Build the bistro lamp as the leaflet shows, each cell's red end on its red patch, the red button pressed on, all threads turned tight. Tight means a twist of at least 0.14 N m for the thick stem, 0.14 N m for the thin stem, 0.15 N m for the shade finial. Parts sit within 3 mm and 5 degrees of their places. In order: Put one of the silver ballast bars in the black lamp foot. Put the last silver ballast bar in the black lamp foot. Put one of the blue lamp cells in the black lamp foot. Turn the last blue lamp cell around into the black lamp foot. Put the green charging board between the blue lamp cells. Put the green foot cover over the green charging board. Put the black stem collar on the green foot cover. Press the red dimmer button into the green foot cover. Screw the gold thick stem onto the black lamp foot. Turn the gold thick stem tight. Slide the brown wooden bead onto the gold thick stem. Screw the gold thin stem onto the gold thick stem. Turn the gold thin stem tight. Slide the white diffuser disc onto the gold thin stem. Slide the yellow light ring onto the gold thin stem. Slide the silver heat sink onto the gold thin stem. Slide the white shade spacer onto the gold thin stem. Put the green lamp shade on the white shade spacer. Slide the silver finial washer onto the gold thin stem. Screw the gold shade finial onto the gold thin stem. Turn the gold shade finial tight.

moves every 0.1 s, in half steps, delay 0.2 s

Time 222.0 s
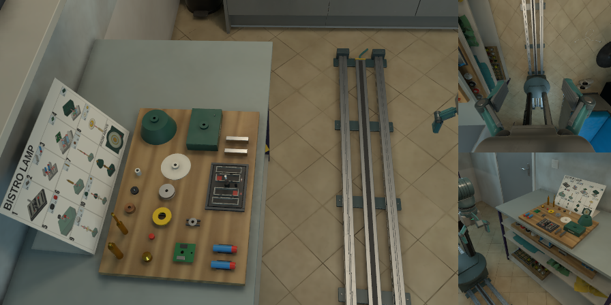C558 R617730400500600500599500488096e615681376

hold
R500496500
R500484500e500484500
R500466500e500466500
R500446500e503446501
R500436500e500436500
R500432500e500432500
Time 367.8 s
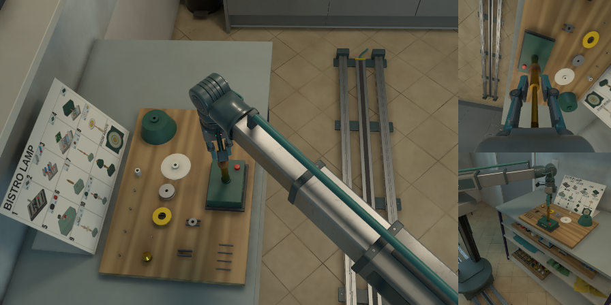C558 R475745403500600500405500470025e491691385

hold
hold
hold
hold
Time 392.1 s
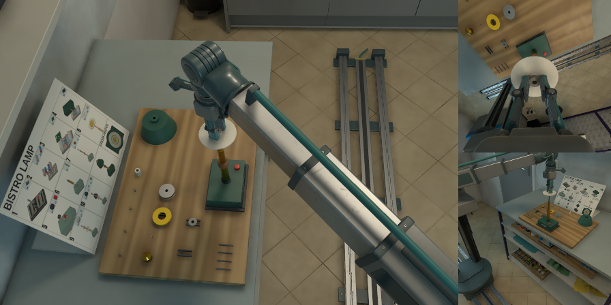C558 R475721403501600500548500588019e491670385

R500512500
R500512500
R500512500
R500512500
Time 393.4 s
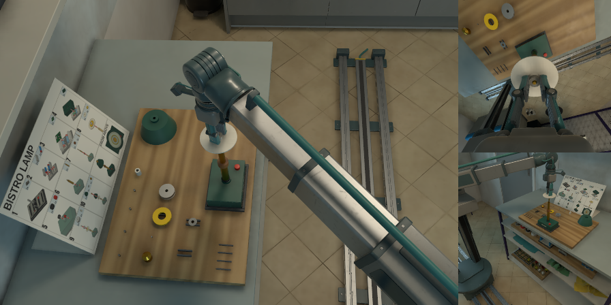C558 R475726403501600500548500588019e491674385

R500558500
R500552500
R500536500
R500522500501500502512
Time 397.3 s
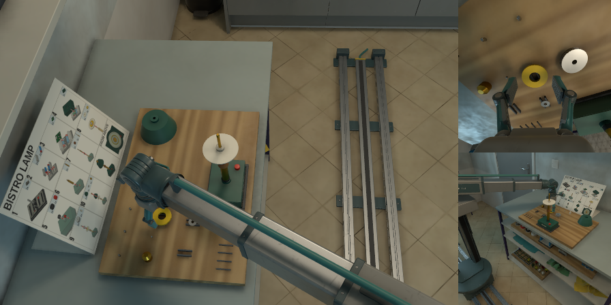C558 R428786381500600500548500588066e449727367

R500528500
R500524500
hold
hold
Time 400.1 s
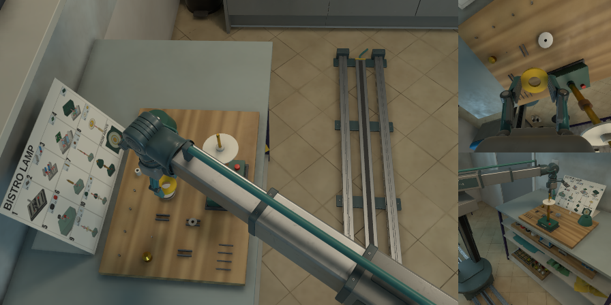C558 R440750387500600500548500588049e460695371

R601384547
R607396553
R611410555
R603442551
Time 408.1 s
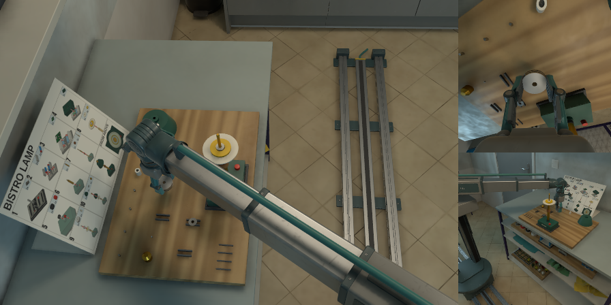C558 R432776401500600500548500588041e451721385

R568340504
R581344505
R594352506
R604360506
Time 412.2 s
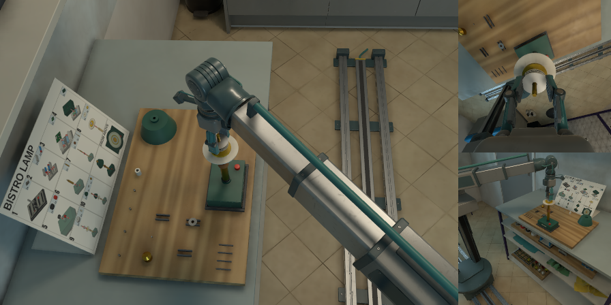C558 R475734403500600500548500588041e491680385

hold
hold
hold
hold
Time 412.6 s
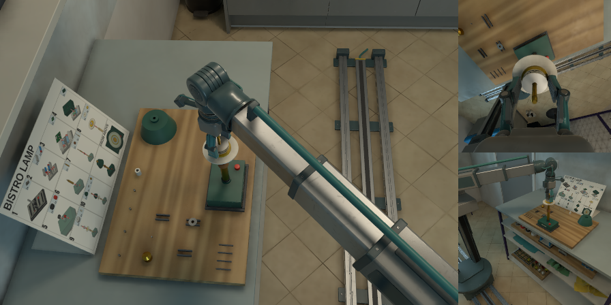C558 R475737403500600500548500588053e491683385

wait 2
R500480500
R494462502
R467458505
R434472514500500500476
R392498523
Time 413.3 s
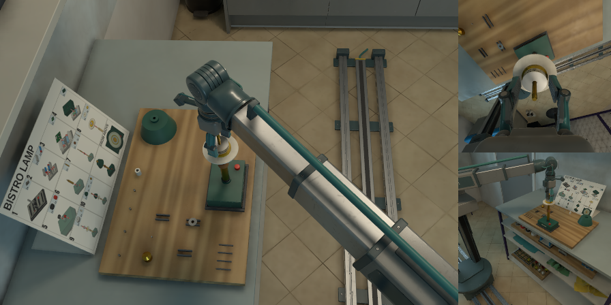C558 R475734403500600500548500588053e491681385

R363520531
R348542534
R344558534
R346570533
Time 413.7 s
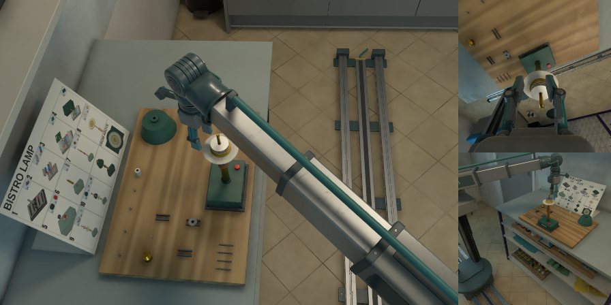C558 R461732406500600500548500588035e478679389

R350580533
R356592531
R364602528
R376616527
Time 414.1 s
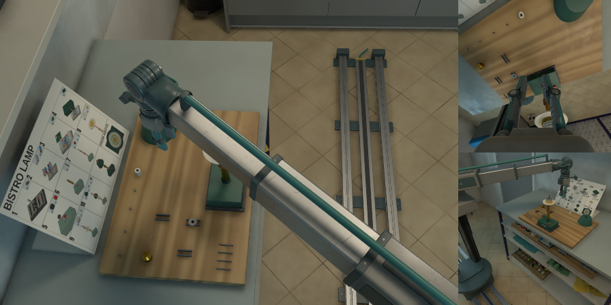C558 R437742412501600500548500588029e455688395

R389628523
R412642520
R433648515
R457632508
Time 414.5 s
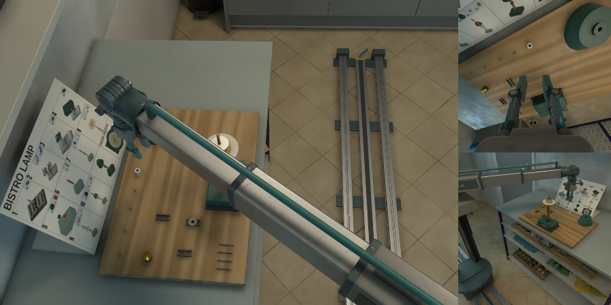C558 R417759416501600500548500588029e435703401

R476606504
R491568501
R498536501
R500514500
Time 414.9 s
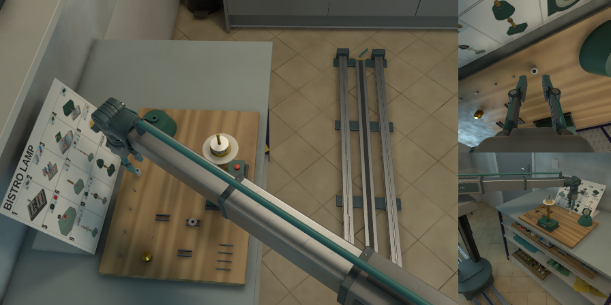C558 R408781418500600500548500588029e427722403

hold
hold
hold
R500518500
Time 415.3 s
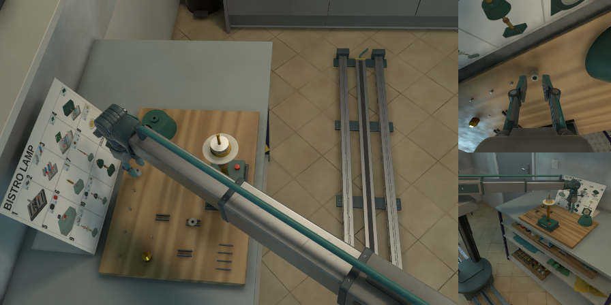C558 R407785418500600500548500588029e427726403

R500534500
R500538500
R500530500
R500516500
hold
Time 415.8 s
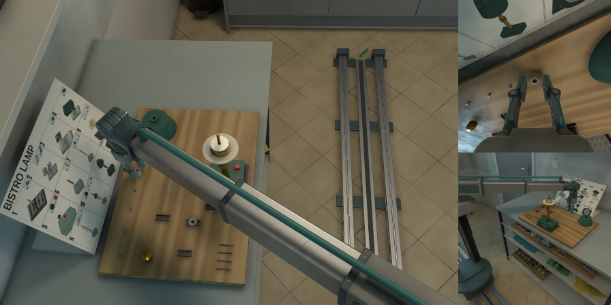C558 R407789418500600500548500588029e427730403

hold
R500500500500500500478
R500500500
hold
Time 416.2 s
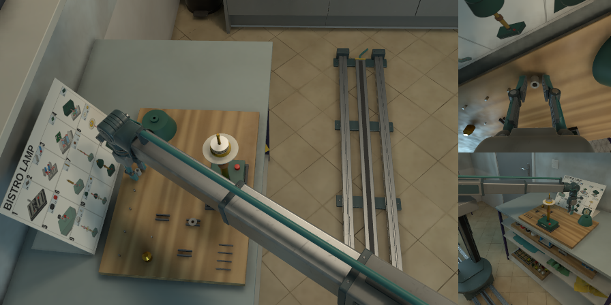C558 R407791418500600500548500588029e427731403

hold
hold
hold
hold
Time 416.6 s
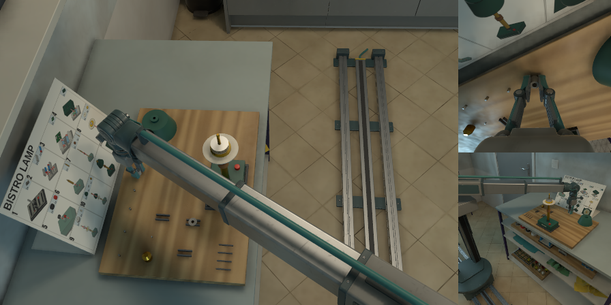C558 R407791418500600500548500588014e427731403

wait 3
R500488500
R500470500
R504434499
R513400498
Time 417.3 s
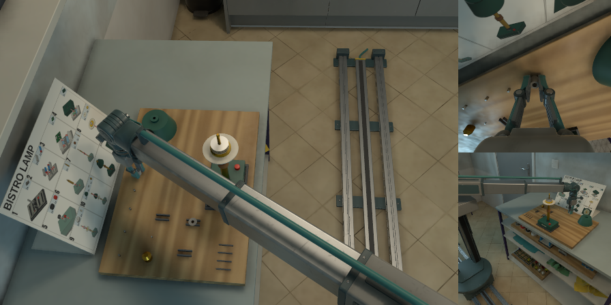C558 R407791418500600500548500588014e427731403

R532370493
R551352489
R569348484
R586350480
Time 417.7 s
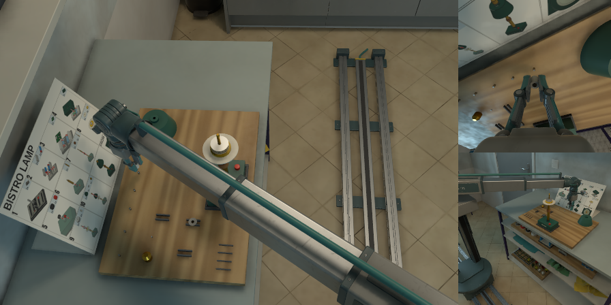C558 R409778418500600500548500588014e428719402

R599358478
R611366475
R621374475
R627382473
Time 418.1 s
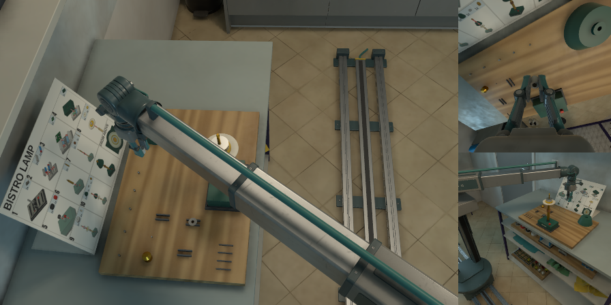C558 R421754415500600500548500588014e440698399

R632388470
R637394469
R644404469
R645412468
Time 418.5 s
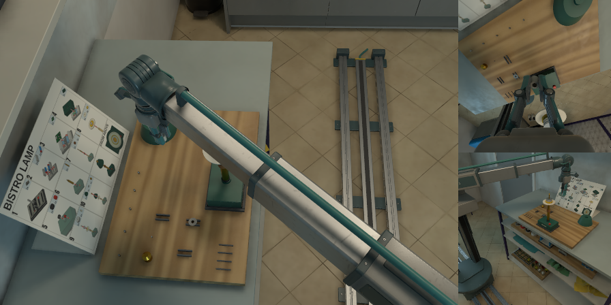C558 R441734411500600500548500588014e459681394

R641432469
R624454473
R588488480
R551516489
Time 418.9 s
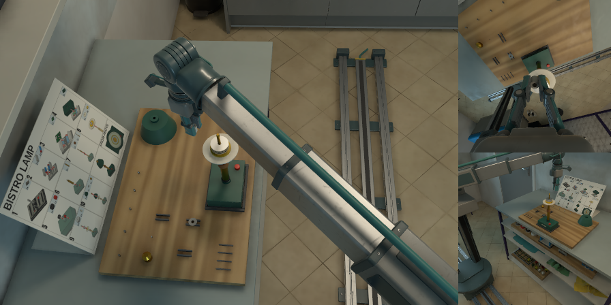C558 R463720406499600500548500588014e480668388

R521524495
hold
R503508501
hold
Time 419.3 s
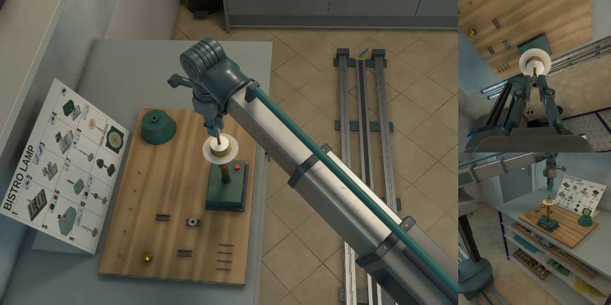C558 R475720403500600500548500588014e491668385

R500502500
hold
hold
hold
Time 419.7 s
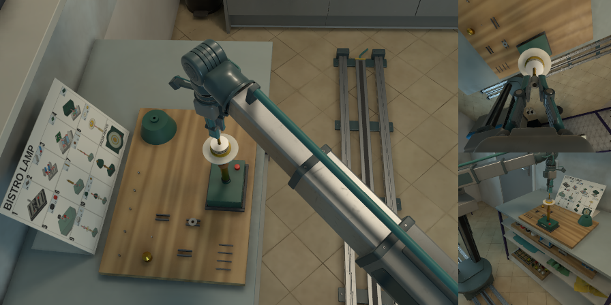C558 R475721403500600500548500588014e491669385

hold
R500504500
R502506499
R502510499
R502512499
R500514500
R500514500
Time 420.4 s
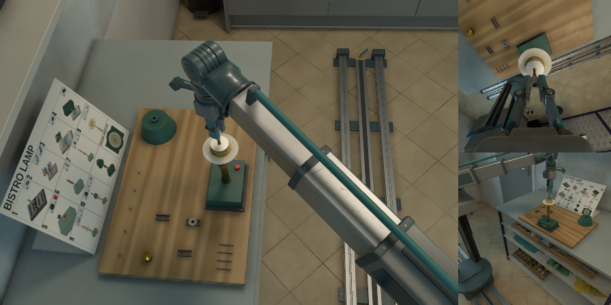C558 R475721403500600500548500588014e491670385

R500514500
R500514500
R500514500
R500514500
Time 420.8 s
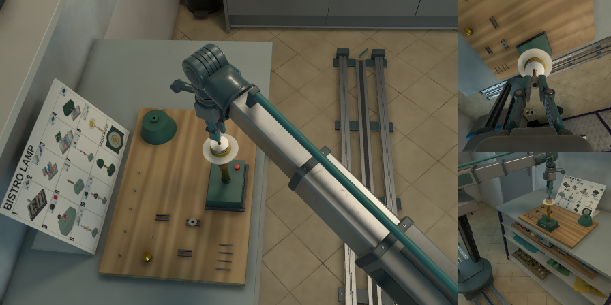C558 R475724403500600500548500588014e491672385

R500514500
R500514500
R500514500
R500514500
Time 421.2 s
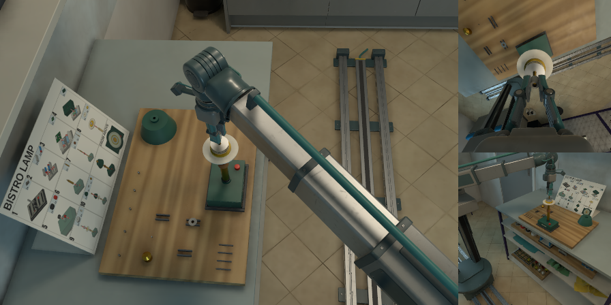C558 R475726403500600500548500588014e491674385

R500516500
R500516500
R500516500
R500514500
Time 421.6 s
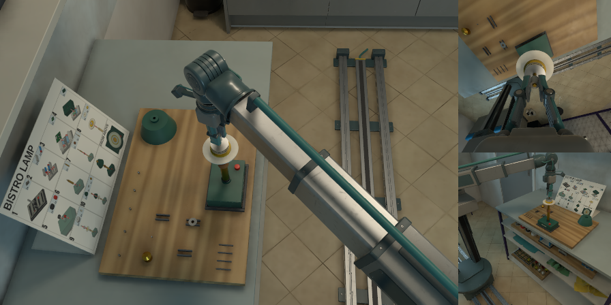C558 R475728403500600500548500588014e491676385

R500514500
R500514500
hold
R500508500500500500512
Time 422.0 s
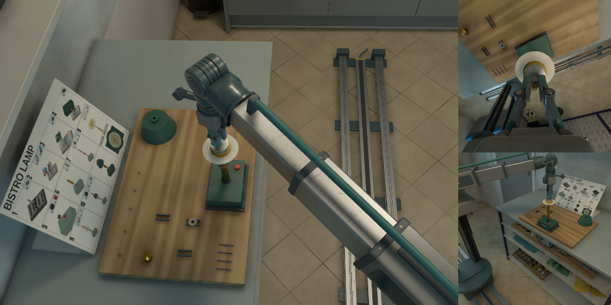C558 R475730403500600500548500588014e491678385

hold
R500502500
hold
hold
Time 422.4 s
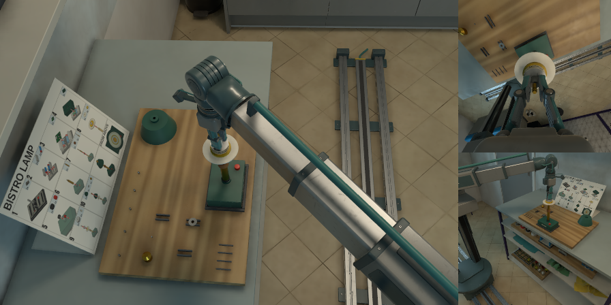C558 R475732403500600500548500588016e491679385

hold
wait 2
R500476500
R500452500
R497430499
